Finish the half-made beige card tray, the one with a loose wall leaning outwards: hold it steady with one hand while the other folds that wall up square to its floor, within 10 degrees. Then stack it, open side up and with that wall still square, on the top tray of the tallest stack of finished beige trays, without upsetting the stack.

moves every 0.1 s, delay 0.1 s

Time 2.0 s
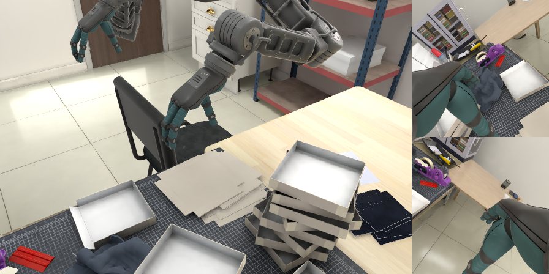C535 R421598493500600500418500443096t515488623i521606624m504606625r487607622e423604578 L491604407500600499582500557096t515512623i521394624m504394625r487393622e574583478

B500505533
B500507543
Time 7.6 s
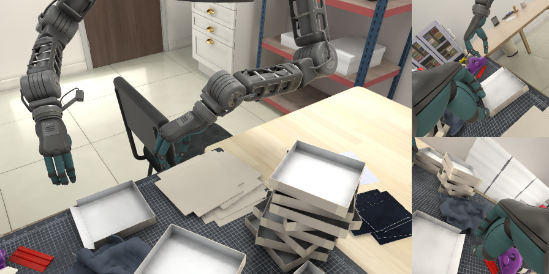C535 R414642408509598481537479410016t515529624i521558626m504560625r488560622e382587524 L472641423480598491590521539021t515471624i521435626m504435625r488435622e574602490

R480520489498496500500t500505500i500493500m500495500r500495500 L465526497500506501500
R484518491498497500500t499505500m500495500r500495500 L470522497500504501500
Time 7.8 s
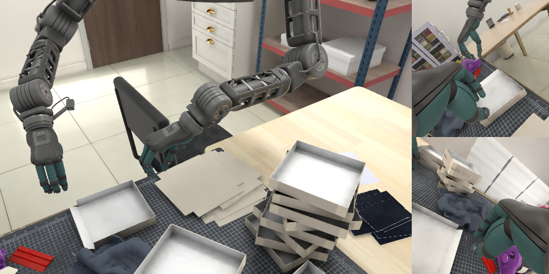C535 R409646405510598480540478411009t516532624i521555626m504557625r488557622e383587522 L464647422479598492591522535021t515471624i521435626m504435625r488435622e567601488

R488517493498497500500t499505500i500496499m500495500r500495500 L475518496500503500500
R492513495t500505500m500495500r500495500 L481514497499502500500
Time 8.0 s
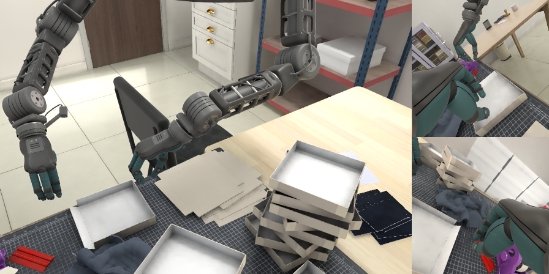C535 R406650404510597479542477412003t515535624i521551626m504554626r488554622e384588520 L458651422479598493592522533021t515471624i521435626m504435625r488435622e561601486

R494509496499498500500t500505500 L486510498
R498505498t500505500 L493505499500501501500
